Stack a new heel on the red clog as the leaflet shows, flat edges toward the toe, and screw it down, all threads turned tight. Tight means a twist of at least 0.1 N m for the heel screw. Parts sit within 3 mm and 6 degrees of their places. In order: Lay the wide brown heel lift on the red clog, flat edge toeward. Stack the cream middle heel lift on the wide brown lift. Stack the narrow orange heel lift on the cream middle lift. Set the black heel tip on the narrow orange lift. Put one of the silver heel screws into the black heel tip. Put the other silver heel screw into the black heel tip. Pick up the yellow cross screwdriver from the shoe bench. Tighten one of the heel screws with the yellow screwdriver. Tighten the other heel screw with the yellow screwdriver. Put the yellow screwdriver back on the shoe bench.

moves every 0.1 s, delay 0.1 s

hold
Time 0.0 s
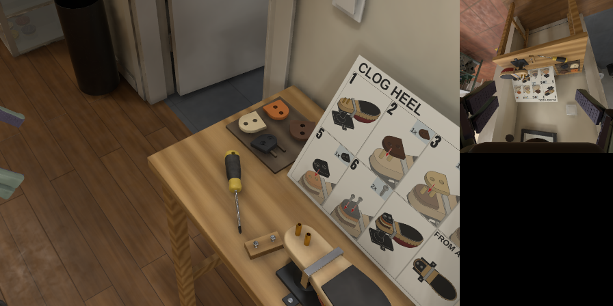C549 R425642372573567514478504597120e345684368

Re504500504
Re510504511
hold
hold
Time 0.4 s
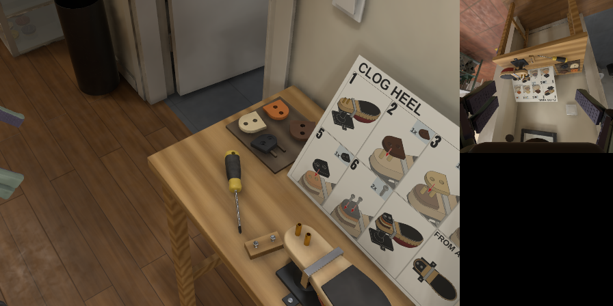C549 R425642372573566514478504597120e347685370

hold
B502501500
B510507500
B522517501
B534526501
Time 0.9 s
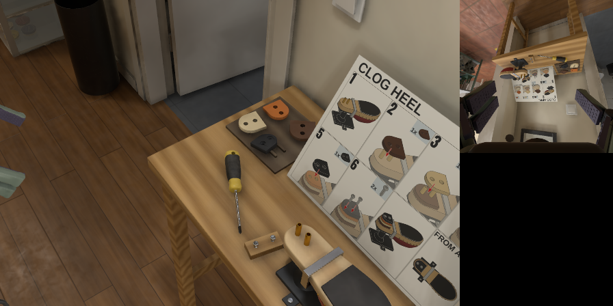C549 R426641373573566514478503597120e348685372

B542531501
B544533501
B541531501
B536527501
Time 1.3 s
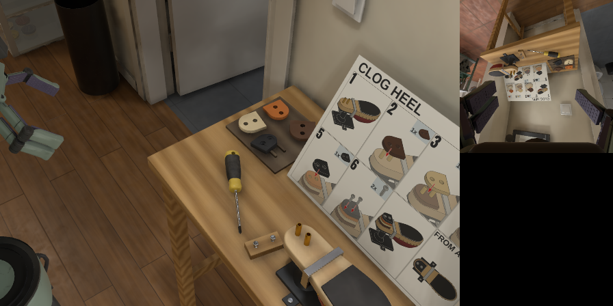C549 R436642392573567514478504597120e358685390

B525519500
B513510500
hold
hold
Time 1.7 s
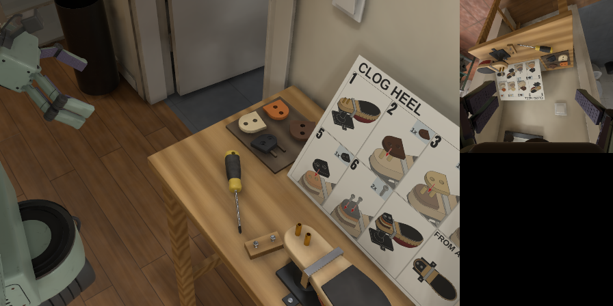C549 R443642406573567514478504597120e365685404

hold
hold
hold
hold
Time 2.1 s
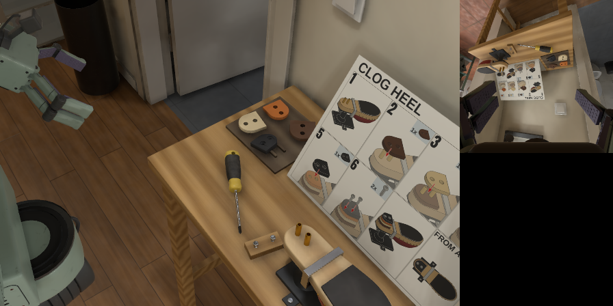C549 R442642405573567514477504597120e364685403

R506502503495494501460
R513504506489488503460
R519506509483482504460e495479496
R523507512480476505460e495471494
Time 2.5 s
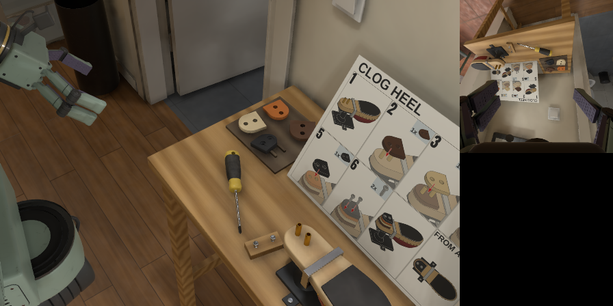C549 R446643407569570515466514593112e364682403

R525509512479473505463e497469495
R527509513479471505500e503466499
R527508513481469504500
R526508513482469504500
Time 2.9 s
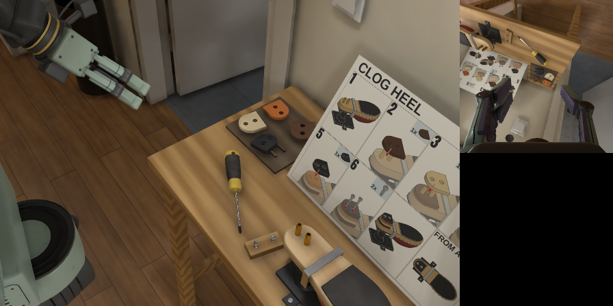C549 R457647413557580517431536563077e364668402

R526509513483468504500e508459495
R527508513485468503500e511456493
R527508513486466503500e518460499
R527509513487466503500e526470510
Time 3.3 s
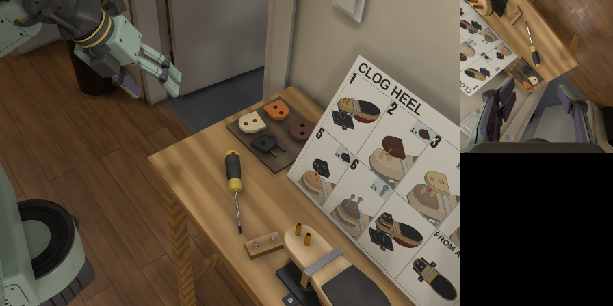C549 R469650419543588520410541513071e368650400

R527510514488466502500e533482520
R527510513489466501500e536493526
R528512513490465499500e539501529
R528513513492465498500e536501524
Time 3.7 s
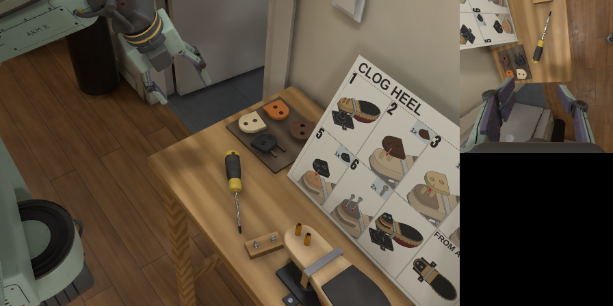C549 R480655425529593522416536458071e381641408

R527514513493465497500e532498517
R528516513493464496500e531499515
R528518513493465495500e529502514
R529519513493465493500e527504513
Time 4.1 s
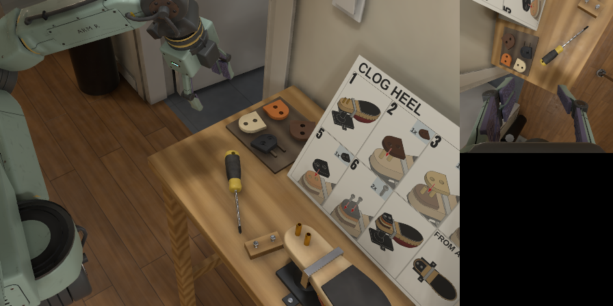C549 R492662431521595524452531418071e396641417

R528521513494465492500
R528523513494465491500
R528523513494466489500
R528523513494466488500e517510509
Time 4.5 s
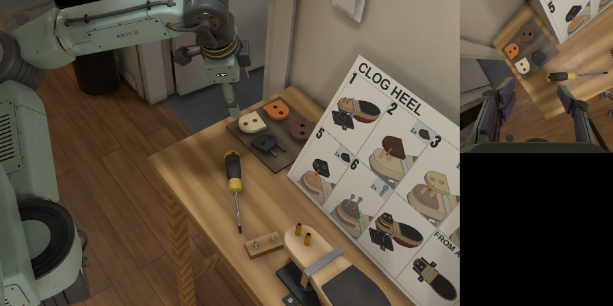C549 R505671437519595525503525403071e406642422

R528524513493466488500e520518512
R527524512493467488500
R527525512493467489500
R528525513493466488500
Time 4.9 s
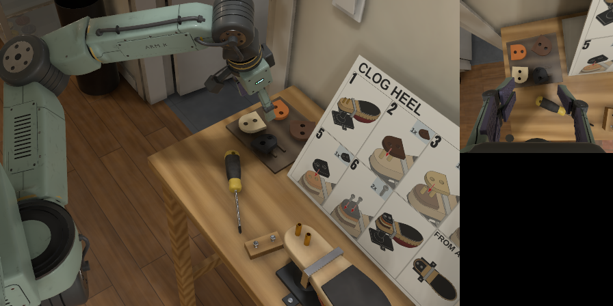C549 R518683444522594526560508421071e417649427

R528525513492467488500e519510506
R528524513492467488500e518509505
R527523512493468488500e518509504
R526522511493469488500
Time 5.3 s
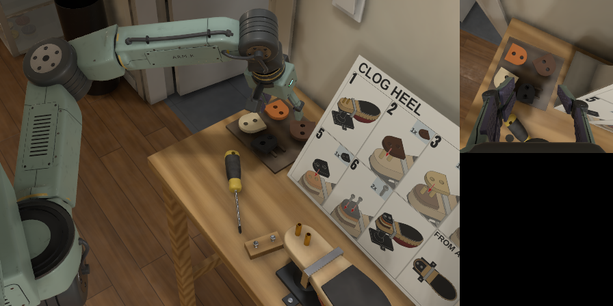C549 R529692449524593527588491454071e424652429

R520518510494475491500
R514512507495483493500
R508506503497491496500
R502502501
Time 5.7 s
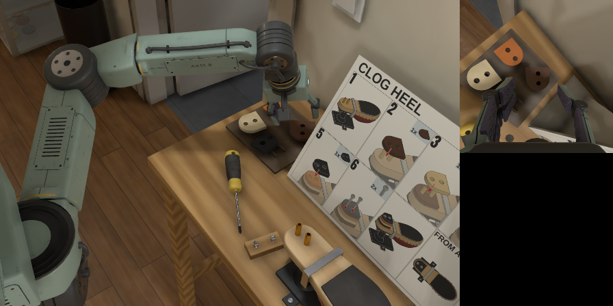C549 R536700453526593527596477486071e431657431

R500500500
hold
R501500501
R503505504496500504500
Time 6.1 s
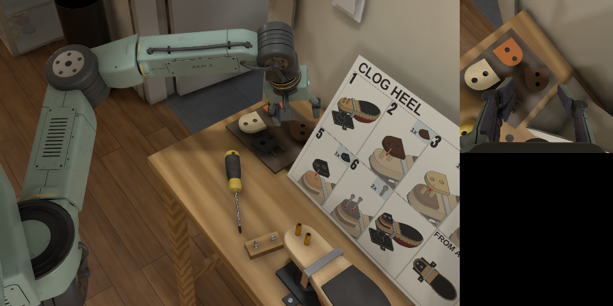C549 R537700453526592528596476487071e431657431

R506510507491500509500
R510515511487501514500
R512518512484501516500e555506493
R510519510486500514500e549507491
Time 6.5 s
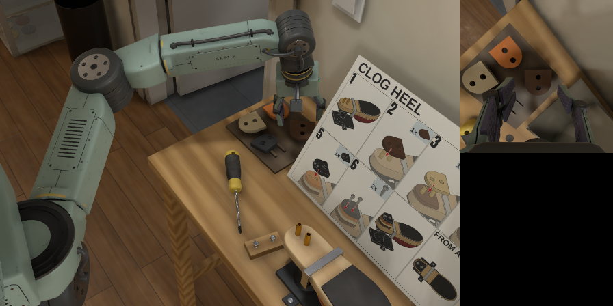C549 R541706458509599509599492489071e449660430

R507518507491500509500e534507492
R503517504496500505500e517509496
R501516501499500502481
R500510500
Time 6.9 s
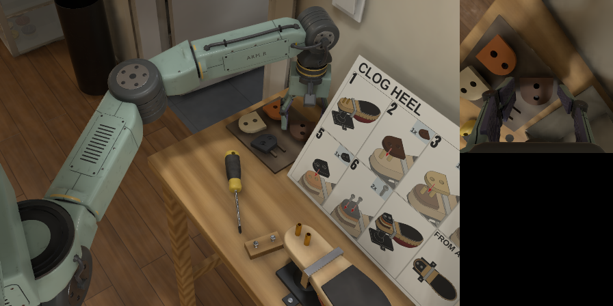C549 R542712460500600499599500489071e459662428

R500504500
hold
hold
hold
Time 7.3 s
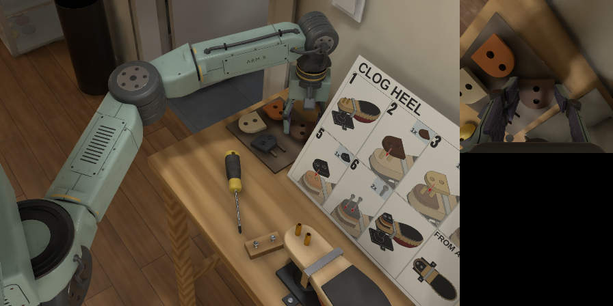C549 R542714459500600500599500489059e458664428

R500500500500500500492
hold
hold
hold
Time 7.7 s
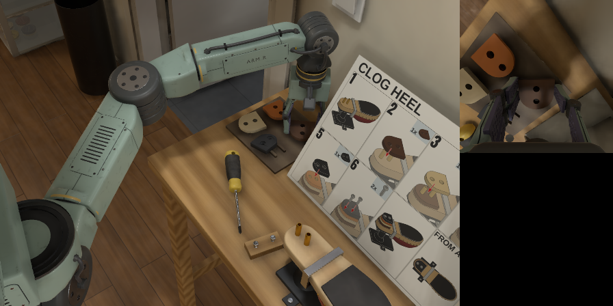C549 R542714459500600500599500489058e458664428

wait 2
R499488499500501500500
R497475495501503499500
R491465483502508497500
R485463471503513496500e470480504
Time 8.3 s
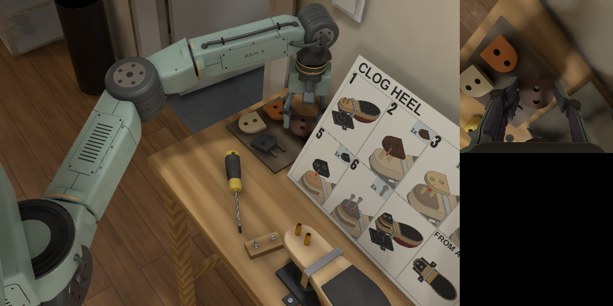C549 R541705456502600502599498483058e454660429

R481462466504516496500e466477502
R480461463504518497500e468479500
R480461462504518497500e471480498
R480462462504518497500
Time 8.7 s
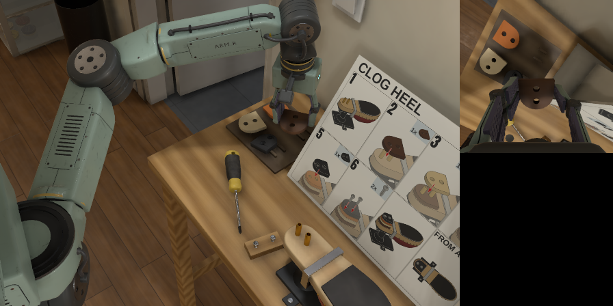C549 R534690442508599507592495462058e443653429

R480461462505518497500
R480461461505518497500
R481462460506520498500e482483494
R483464459506522499500e487483493
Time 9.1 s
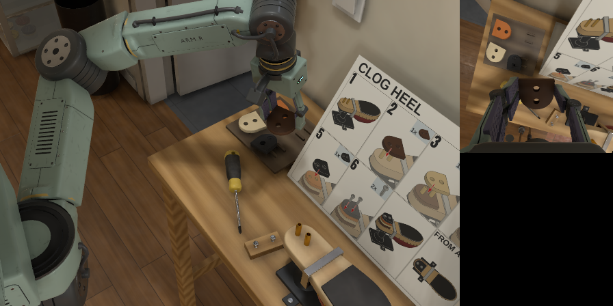C549 R525673425516598513578495438058e432645427

R489470457506527501500e499487494
R497480457506531504500e512492496
R506491459506534507500e523495497
R512500463504534508500e530499498
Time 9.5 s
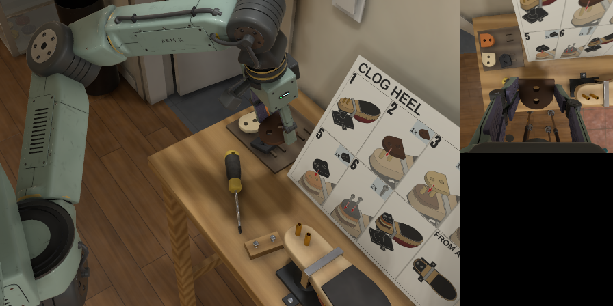C549 R522662407520597515546505411058e431640424

R516508466503535509500e535504498
R519513469502534509500e537507498
R521515471501534508500e538509497
R522516472500534508500e538510495
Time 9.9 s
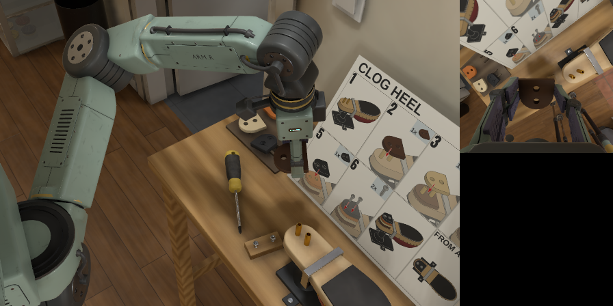C549 R530666393513599511494511401058e446641424

R523517472500534508500
R523518472499534507500
R522517473498533506500e531506490
R520516475498531506500e525498487
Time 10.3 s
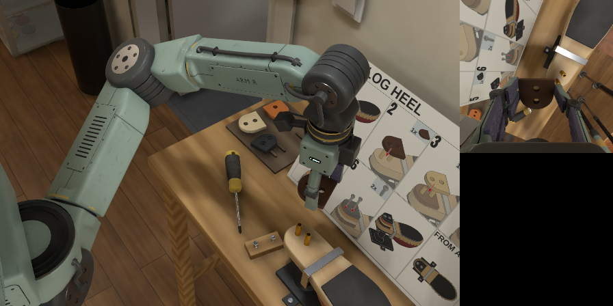C549 R540674381505600505445507417058e463646421

R516512480498525504500e521500489
R511509486498518502500
R505504493499509501500
hold
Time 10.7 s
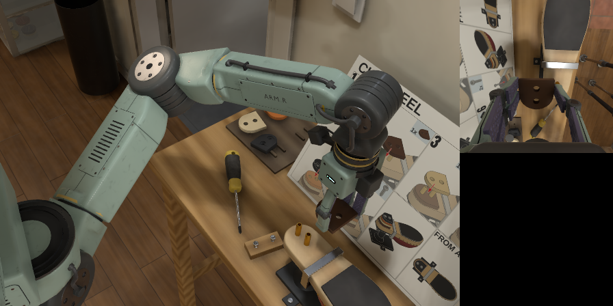C549 R546679373500600501420500440058e473647417

R500500500
hold
R499500500
R491500498
R482501495500501500500
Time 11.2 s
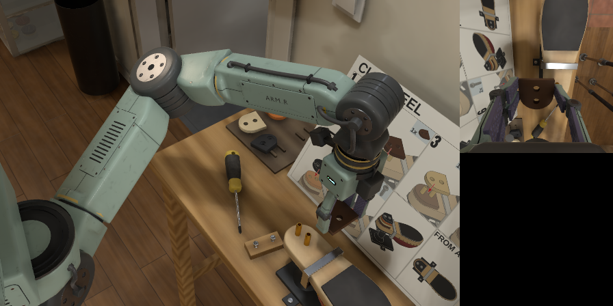C549 R546679373500600501419500441058e473647417

R475502493
R474504493e484501509
R481508495500501501500e487501507
R489510497
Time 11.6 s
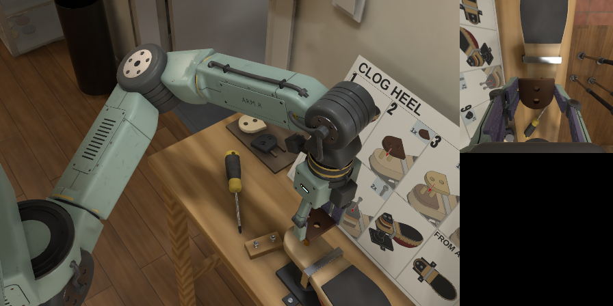C549 R536680370501600502419501442058e468648420

R496507498
R499503500
hold
hold
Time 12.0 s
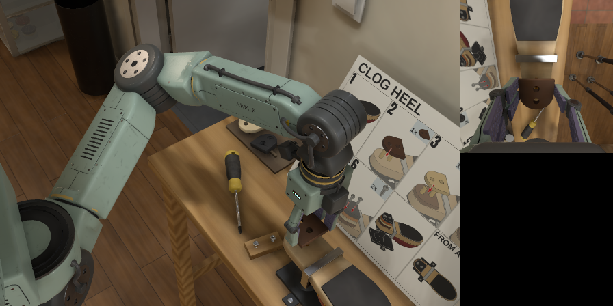C549 R534683369500600501418501442058e466649421

R500500500
R500501500499500499500
R500503500
R500504500
R500504499
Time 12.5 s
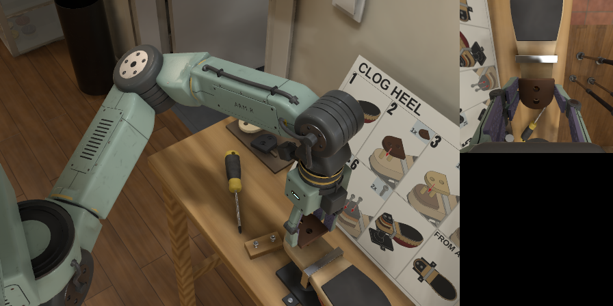C549 R534684369501600500418501442058e465650422

R500504500
R500503500
hold
R500500500
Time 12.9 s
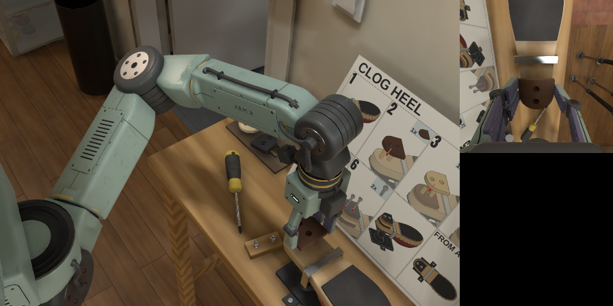C549 R534685369501600500418501442058e465651422

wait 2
R500504500
R500508500
R500509500
R500509500
R500509500
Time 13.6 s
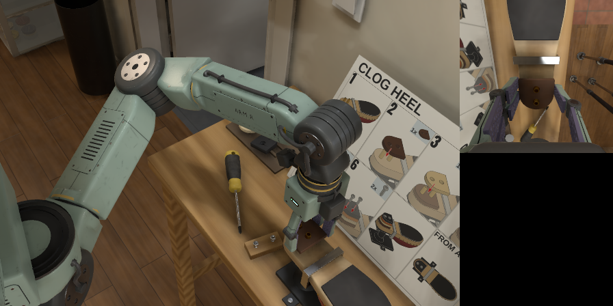C549 R534688369501600500418501442058e465653423

R500509500500500500510
R500505500500500500509
hold
hold
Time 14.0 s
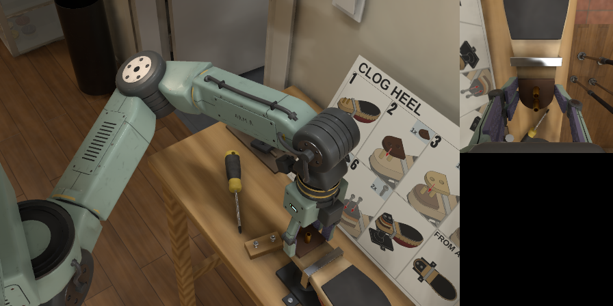C549 R534691369501600500418501442064e465654423

hold
hold
R499486502500498500500e498489497
R498475505501494499500
R493479516502483497500
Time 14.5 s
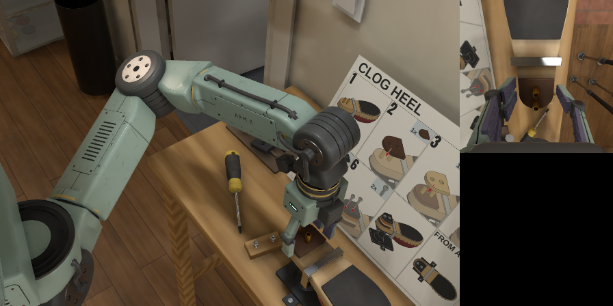C549 R534689369500600500419501441068e465652423

R488491527502471495500
R486499533502466493500e460491510
R485502534502464492500e457491508
R485503534501463492500e457494507
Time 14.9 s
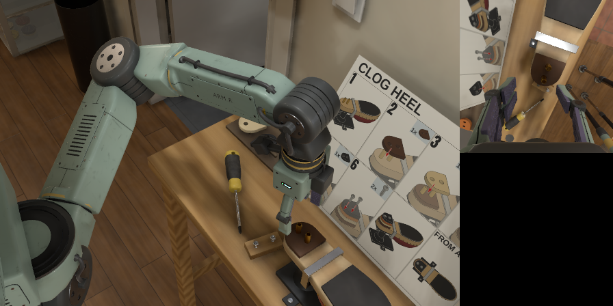C549 R528684381508600506453509412068e448646426

R486504534500464492500e458497506
R486505536499464491500e460499504
R486505536499465491500e462501502
R487505536498464491500e463502501
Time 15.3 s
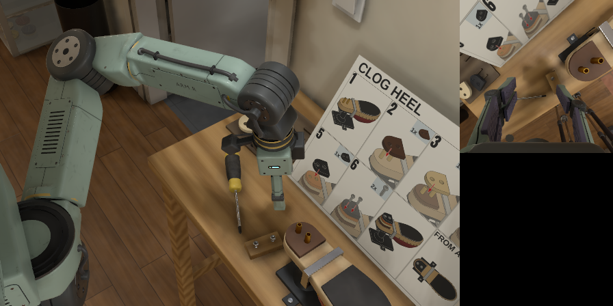C549 R522685395515598512501512401068e435646427

R488506537497464491500e467502499
R489506538496464491500e470504499
R490507538496465491500e473503498
R491509540496464491500e476503497
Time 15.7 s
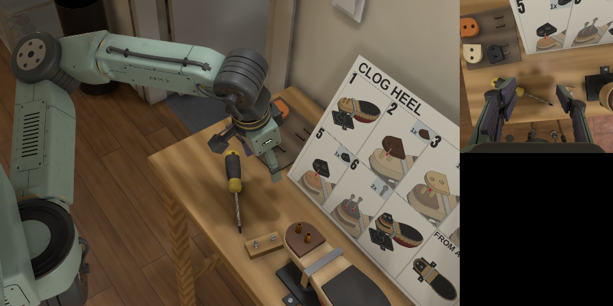C549 R517688410521596517553504415068e420647427

R492509541496464492500e480504498
R493510542495463492500e485504498
R494511542495464492500e488504499
R494511543495464491500e490504499
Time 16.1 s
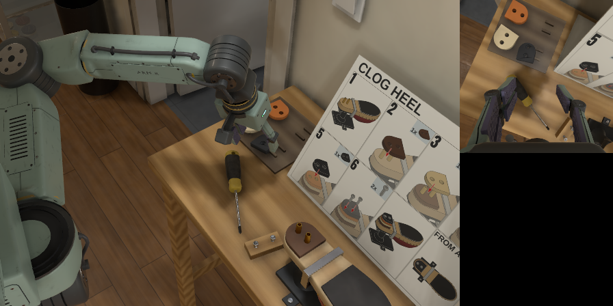C549 R513692428522595523589490456068e411649426

R495511542496465491500
R494511543496465491500
R495510539496468491500
R496508531497474493500e498504501
